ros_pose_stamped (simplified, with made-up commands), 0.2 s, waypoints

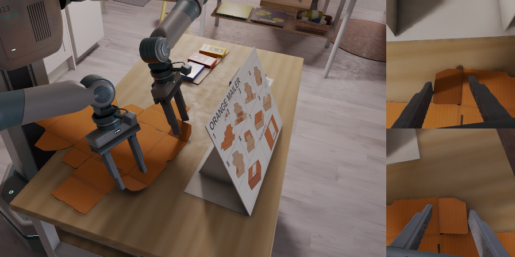R 695 -100 45, 35 2 -94, -5 -100 -4, 67. L 655 156 46, 34 9 -94, 36 -93 4, 67. Base. Camera 1172 -490 768, -44 60 -67, 78 63 6
right_pose: {position: {x: 0.6952, y: -0.0998, z: 0.0454}, orientation: {x: -0.984, y: 0.030, z: -0.177, w: 0.014}}
right_gripper: {position: 0.0675}
left_pose: {position: {x: 0.6550, y: 0.1560, z: 0.0455}, orientation: {x: -0.967, y: -0.184, z: -0.178, w: 0.012}}
left_gripper: {position: 0.0672}
base: {forward: 0.0000, left: 0.0000, turn_left: 0.000}

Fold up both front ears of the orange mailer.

right_pose: {position: {x: 0.6948, y: -0.1014, z: 0.0444}, orientation: {x: -0.984, y: 0.030, z: -0.175, w: 0.024}}
right_gripper: {position: 0.0660}
left_pose: {position: {x: 0.6545, y: 0.1577, z: 0.0446}, orientation: {x: -0.967, y: -0.185, z: -0.177, w: 0.002}}
left_gripper: {position: 0.0659}
